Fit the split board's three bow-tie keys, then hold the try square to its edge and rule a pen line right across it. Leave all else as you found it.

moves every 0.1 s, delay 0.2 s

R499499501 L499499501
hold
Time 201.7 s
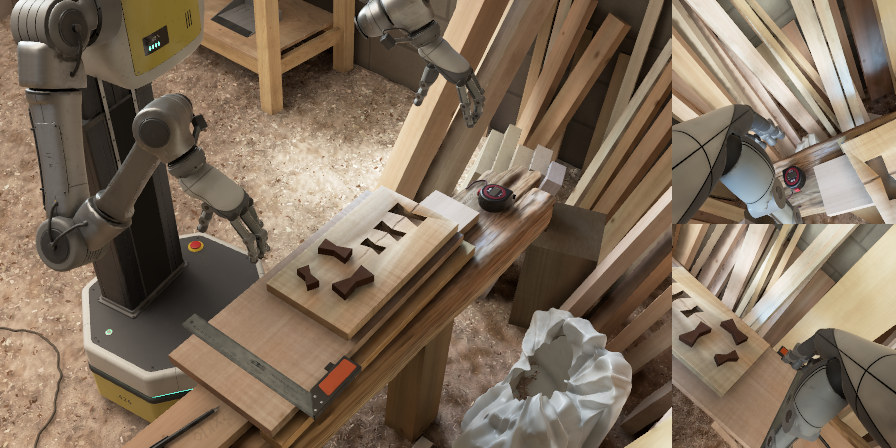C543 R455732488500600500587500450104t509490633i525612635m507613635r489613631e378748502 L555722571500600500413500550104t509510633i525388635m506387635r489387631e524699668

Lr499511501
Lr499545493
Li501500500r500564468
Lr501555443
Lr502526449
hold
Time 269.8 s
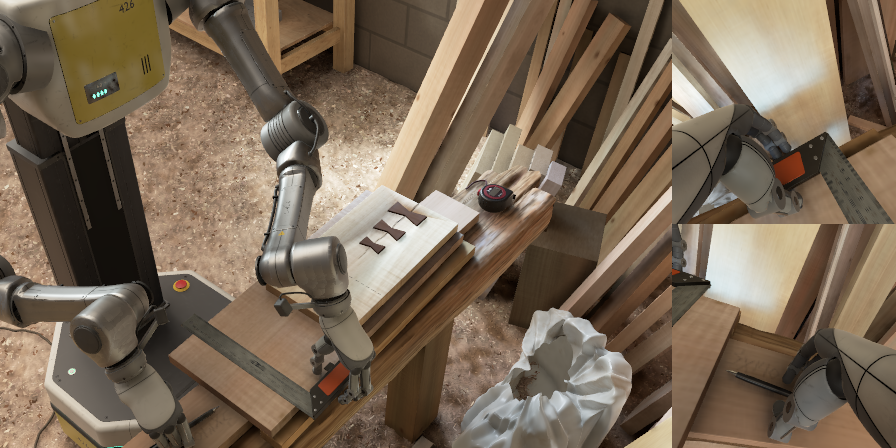C543 R436781422515598512555502417012t516530623i518571624m507547579r489543571e340755479 L499775442474597502424478561051t513483635i525416636m507416636r489457571e480718546

R494476506t499492500i499508500 L495475506t499508500i500492500m500492500
R488472510t498489500i498510500 L489471511t498510499i500489500m500490500
R483468515t498489503i499511503 L482468515t498510499i500490500m500490500
R479465517t497488507i499511507 L479465518e509501510
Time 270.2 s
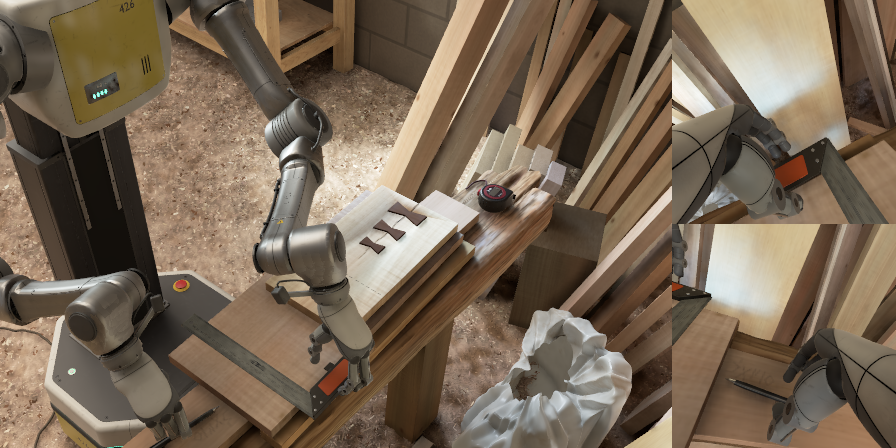C543 R434773424515598512555502417021t515525623i517577624m507547580r489543571e338754478 L497766444474597502424479561062t512488635i525410636m507410636r489457571e483718548

R479465518t497488509i500508508 L479464518e510497508
R480467517t497489508i500510508 L480466517e514491507
R481469516t498491505i500508505 L482469516e520483506
R485476512t499495502i500507503 L485476513e520481504
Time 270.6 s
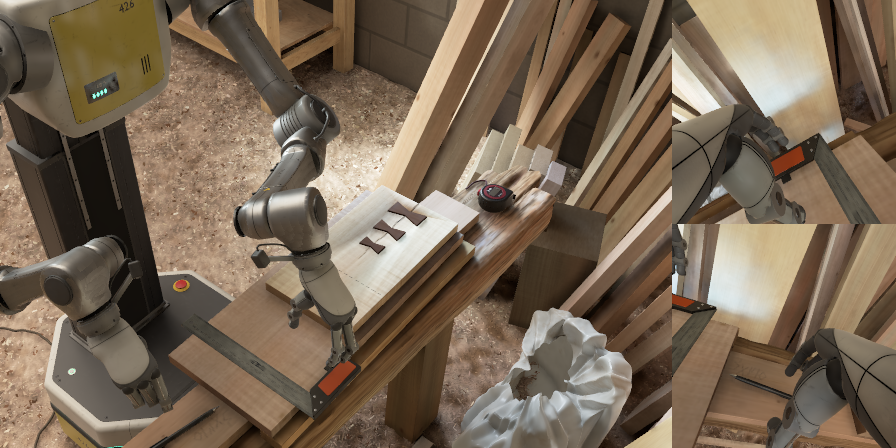C543 R426758431516598512555501417043t512510631i516590632m507547580r489543571e334753478 L489752450475597501424479561078t511496634i526402636m507402636r489457571e487718553

R490483509 L490483509e512487501
R496491505 L495491505e504494499
hold
R500499501
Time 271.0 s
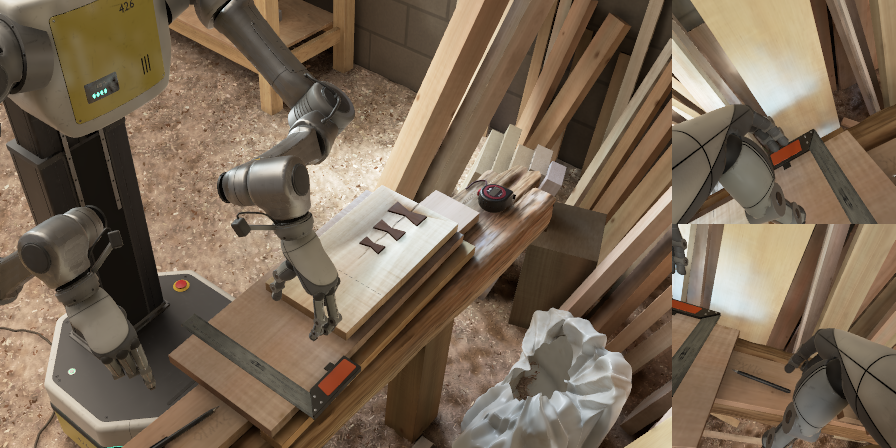C543 R420750435515598512555502417053t511503634i516599636m507547580r489543571e332752476 L483743455475597502424479561078t511496634i526402636m507401636r489457571e493713555

hold
hold
hold
hold
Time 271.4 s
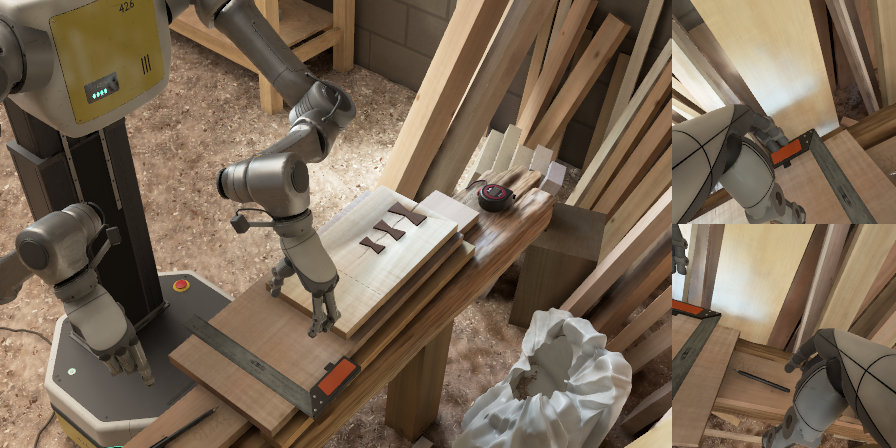C543 R420750435515598512555502417054t511503634i516599636m507547580r489543571e332752476 L483743455474597502424478561078t511496634i526402636m507401636r489457571e493713555

L500499502
hold
hold
hold
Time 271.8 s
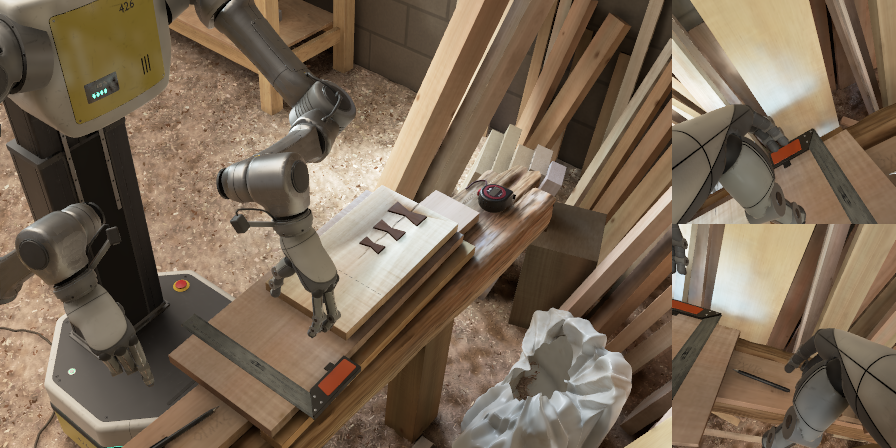C543 R420750435515598512555502417054t511503634i516599636m507547580r489543571e332752476 L483743455474597502424478561078t511496634i526402636m507401636r489457571e493713555

hold
hold
hold
hold
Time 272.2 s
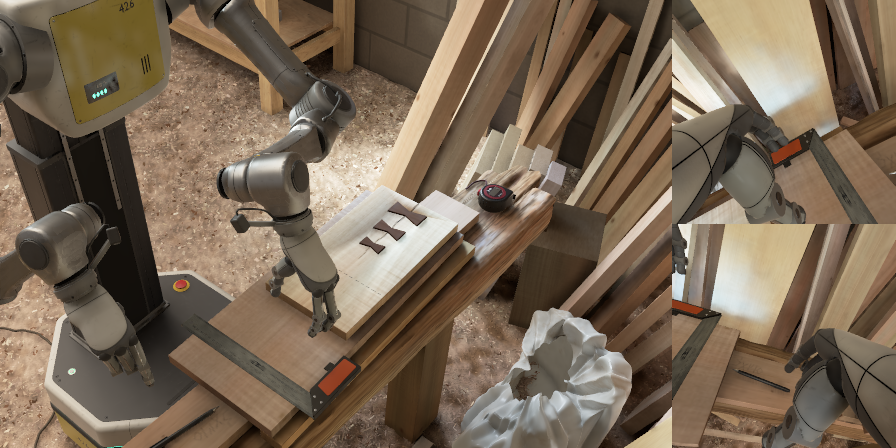C543 R420749435515598512555502417054t511503634i516599636m507547580r489543571e332752476 L483743455474597502424478561078t511496634i526402636m507401636r489457571e493713555

done
